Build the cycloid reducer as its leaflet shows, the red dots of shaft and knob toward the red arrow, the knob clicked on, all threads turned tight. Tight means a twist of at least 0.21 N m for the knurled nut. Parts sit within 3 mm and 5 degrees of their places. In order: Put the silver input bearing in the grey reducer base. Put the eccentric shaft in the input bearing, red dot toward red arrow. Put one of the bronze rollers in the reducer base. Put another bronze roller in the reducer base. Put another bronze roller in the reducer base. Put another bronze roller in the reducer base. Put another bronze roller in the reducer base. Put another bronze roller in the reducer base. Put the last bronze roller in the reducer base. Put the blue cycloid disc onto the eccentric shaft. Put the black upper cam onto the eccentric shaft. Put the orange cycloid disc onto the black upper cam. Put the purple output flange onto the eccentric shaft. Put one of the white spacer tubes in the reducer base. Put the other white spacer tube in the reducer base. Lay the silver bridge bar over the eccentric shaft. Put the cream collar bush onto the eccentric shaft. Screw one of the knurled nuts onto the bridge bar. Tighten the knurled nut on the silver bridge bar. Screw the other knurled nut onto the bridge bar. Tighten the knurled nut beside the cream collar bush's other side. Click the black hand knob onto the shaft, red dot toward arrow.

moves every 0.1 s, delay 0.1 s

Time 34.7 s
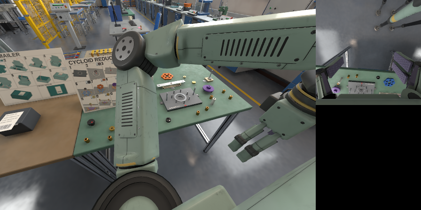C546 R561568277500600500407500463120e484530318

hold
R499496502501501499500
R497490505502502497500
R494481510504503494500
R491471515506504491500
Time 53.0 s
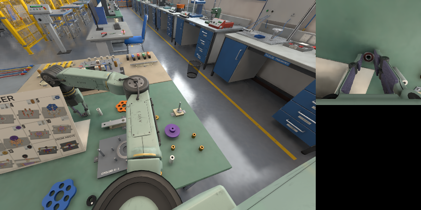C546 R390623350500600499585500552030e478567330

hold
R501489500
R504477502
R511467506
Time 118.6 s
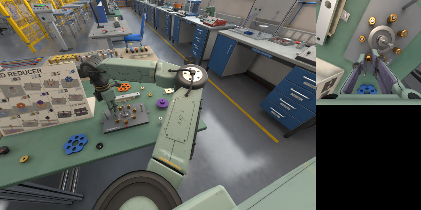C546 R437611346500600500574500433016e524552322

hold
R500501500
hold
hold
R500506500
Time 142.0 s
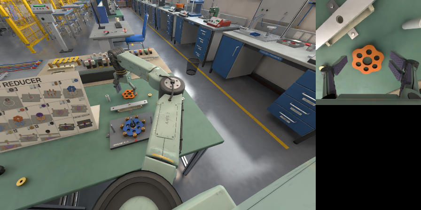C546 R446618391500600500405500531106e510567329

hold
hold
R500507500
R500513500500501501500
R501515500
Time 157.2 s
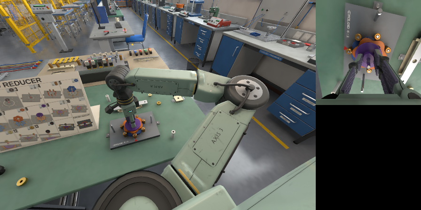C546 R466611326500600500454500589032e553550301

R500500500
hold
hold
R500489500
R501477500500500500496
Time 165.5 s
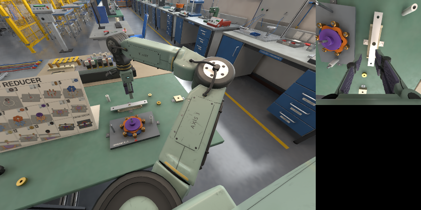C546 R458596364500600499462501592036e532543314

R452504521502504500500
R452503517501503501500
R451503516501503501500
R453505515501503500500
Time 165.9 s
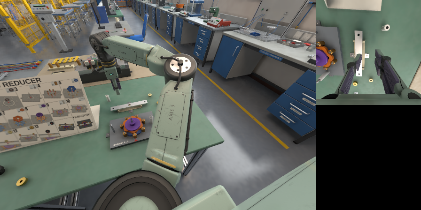C546 R437597373500600499467501594036e512545323

R458510512
R466514510
R479516507
R490515503
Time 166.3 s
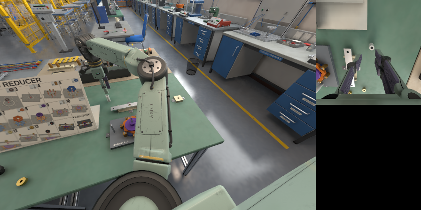C546 R419601379501600499470501595036e492549327

R497510502
hold
R500500500
hold
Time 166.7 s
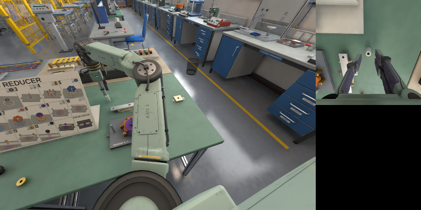C546 R417605380500600500470500595036e490551328

R500501500
R500507500
R501514500
R500518500
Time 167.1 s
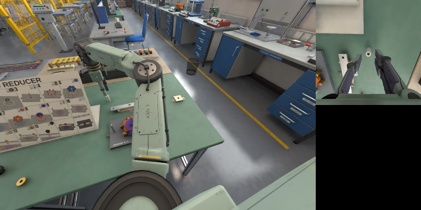C546 R417606380500600500470500595036e490552328

R500518500500500500473
R500516500
R500512500
R500507500
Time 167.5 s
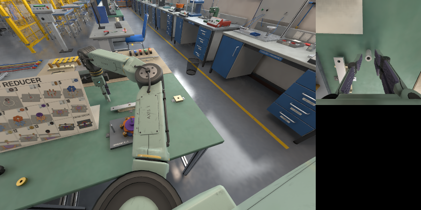C546 R417614380500600500470500595030e491555329

hold
hold
hold
hold
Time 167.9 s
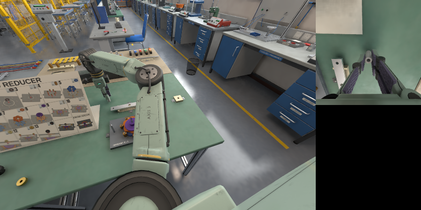C546 R417616380500600500470500595016e491556329

R503490500
R508479499
R521472496
R534472493
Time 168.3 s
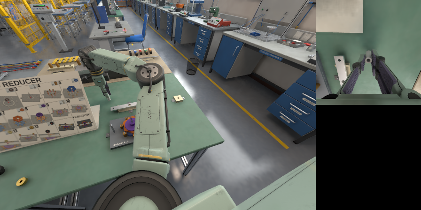C546 R418611380500600500470500595016e493553329

R543477489e543482489
R545483483e546483486
R540486471
R529486460e542493484
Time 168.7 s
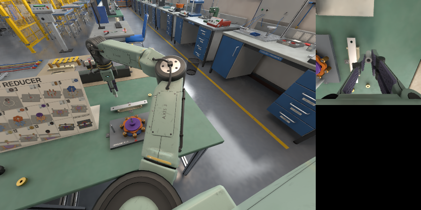C546 R436601374500600501470499595016e511546324

R517486453e533500488
R509487449
R502488447
R499488446e513497492
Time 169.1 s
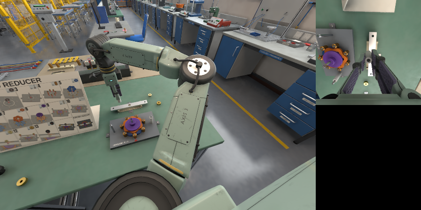C546 R444595355500600501470499595016e526543317

R497489447e509506498
R496490448
R496495451
R497501458
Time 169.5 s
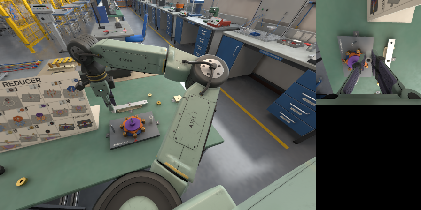C546 R443591334500600501470499595016e531542314

R498508473
R499512487
R499509495
hold
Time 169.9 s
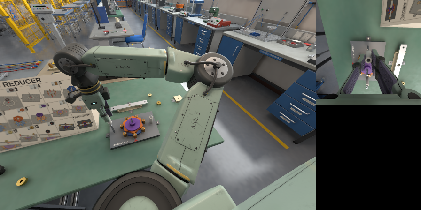C546 R443592320501600501470500595016e532541313

hold
hold
R500502500
R500505500
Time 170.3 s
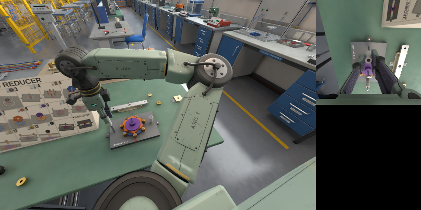C546 R442594319500600500470500595016e532541313

R500506500
R500505500
hold
hold
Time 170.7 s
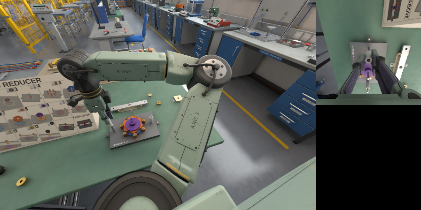C546 R442596319500600500470500595016e532542314

R500500500
hold
R500501500
R500507500
R500514500
R500519500
R500520500
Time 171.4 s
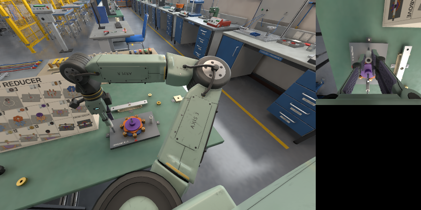C546 R442599319500600500470500595016e532543314

R500520500
R500520500
R500517500
R500513499500500501511
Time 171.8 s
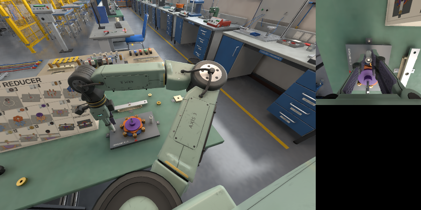C546 R442608319501600500470500595016e532547316

R500507499
hold
hold
hold
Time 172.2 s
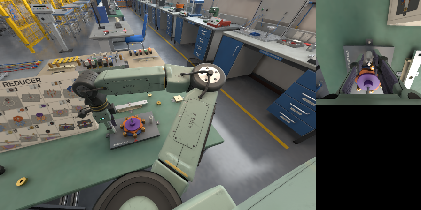C546 R442612319500600500470500595027e533549316

hold
R500490501
R500479501500500500522
R501469501
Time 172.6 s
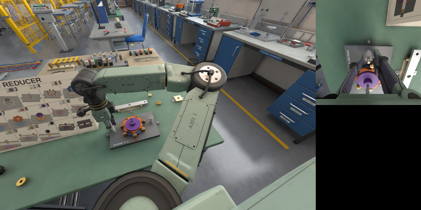C546 R442609319499600500470500595027e533548316

R502463506
R505472522
R508489537500501499500
R511501546
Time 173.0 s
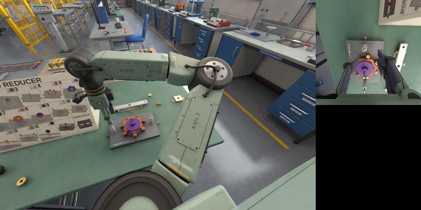C546 R444596325500600500470500595049e533543314

R511507548
R511509547
R511510547
R511513546501501500500
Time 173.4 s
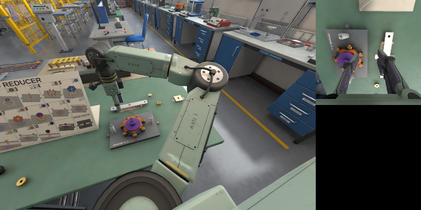C546 R449599346500600499471501596049e533547315

R511516545
R509522537
R506525525
R503522514
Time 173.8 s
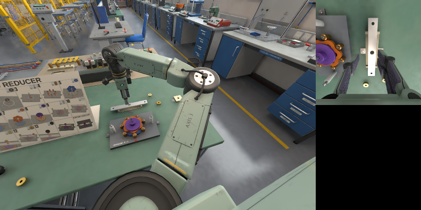C546 R453607363500600499471501596049e532553318

R501516506
R500509501
R500503500
hold
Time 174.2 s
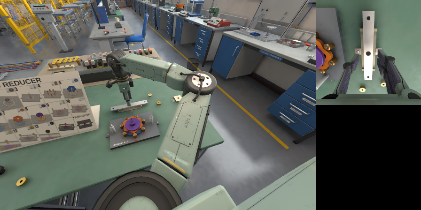C546 R454612366500600500471500596049e531557319

R500500500
R500501500
R500508500
R500515500
R500516500
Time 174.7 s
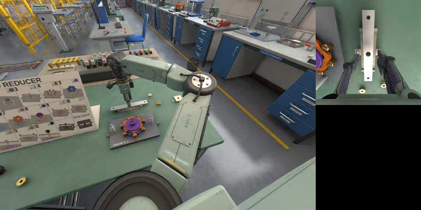C546 R454615366500600500471500596049e532557320

R500514500
R500508500
hold
hold
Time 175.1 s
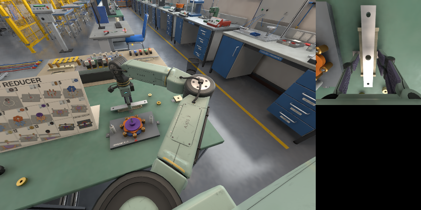C546 R454620366500600500471500596049e532560320

R500500500500500500471
hold
hold
hold
hold
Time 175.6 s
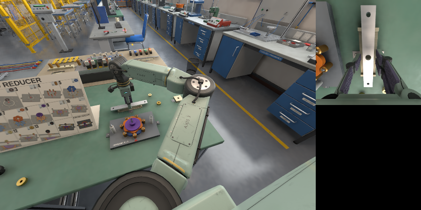C546 R454620366500600500471500596035e532560320

hold
hold
hold
hold
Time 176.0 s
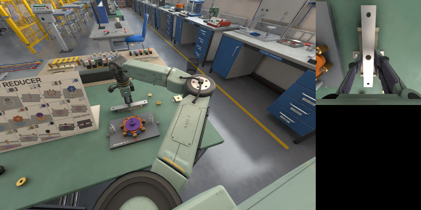C546 R454620366500600500471500596029e532560320

hold
R500490500
R501478499
R501464498
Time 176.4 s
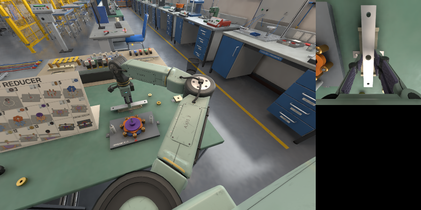C546 R454618366500600500471500596029e532559320

R502456494
R505458482
R509467468
R512477459
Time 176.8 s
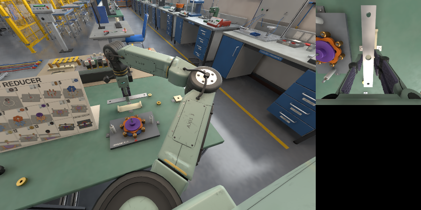C546 R455601362500600500472500596029e533551317

R514485454
R514490451
R514493451
R513499456
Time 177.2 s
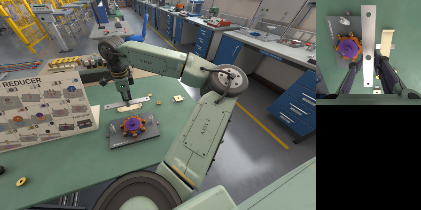C546 R460594345500600501471499596029e544546308

R511505463
R506510477
R503513489
R501509497
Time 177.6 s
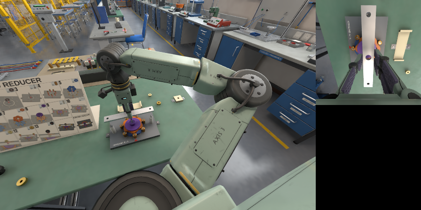C546 R465595327500600501471499596029e551546301

hold
hold
hold
R500507500
R500514500
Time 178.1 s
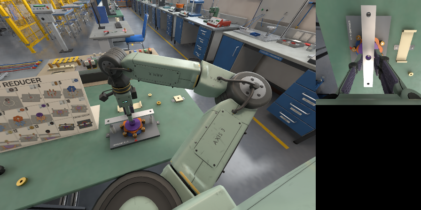C546 R466597326500600500471500596029e552547301

R500514500
R500510500
R501505500
R500502500
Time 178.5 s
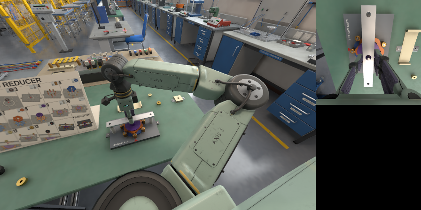C546 R466603326500600500471500596029e552549302

R500500500
hold
R500500500
R500503500
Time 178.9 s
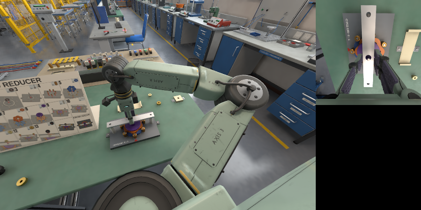C546 R466603326500600500471500596029e552550302

R500506500
R500505500
hold
hold
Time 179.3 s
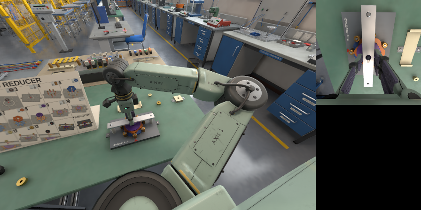C546 R466605326500600500471500596029e553551302

hold
R500502500
R500504500500500500510
R500503500
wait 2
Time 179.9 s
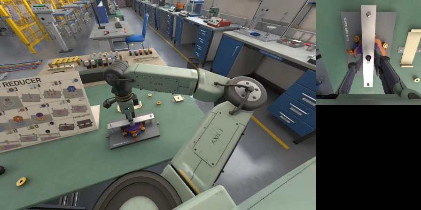C546 R466607326500600500471500596035e553551302

hold
hold
R500489500
R501477501500500500503
R503468509
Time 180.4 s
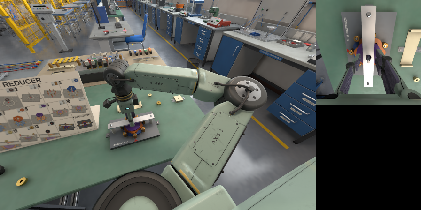C546 R466605326500600500471500596039e552550302

R505466520
R509478534
R512494545
R514506550
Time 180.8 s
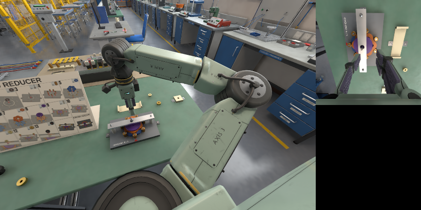C546 R468592335500600500471500596042e551546302

R513511550
R514512550
R514513550
R514513551
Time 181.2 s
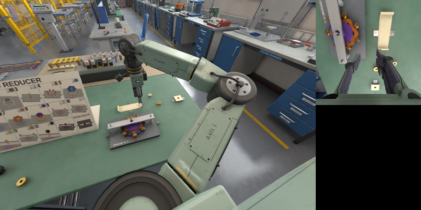C546 R474595356500600499471501596042e548551306

R514513551
R514515550
R512518547
R510524539
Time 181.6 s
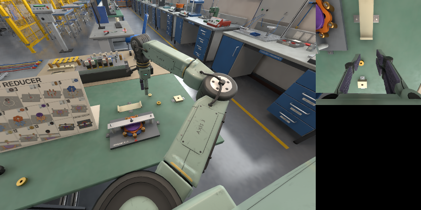C546 R481601378500600499471501596042e541555313

R508528529
R505525518
R502518507
R500510502
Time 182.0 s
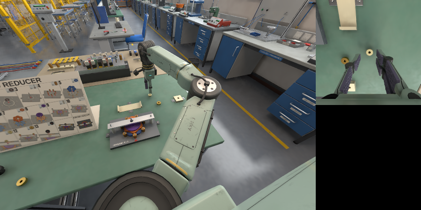C546 R484612391500600499472501596042e535561318

hold
hold
hold
R499508500
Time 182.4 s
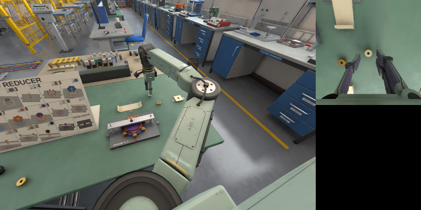C546 R484614392500600500471500596042e536562318

R499515500
R500517500
R500513500
R500508500
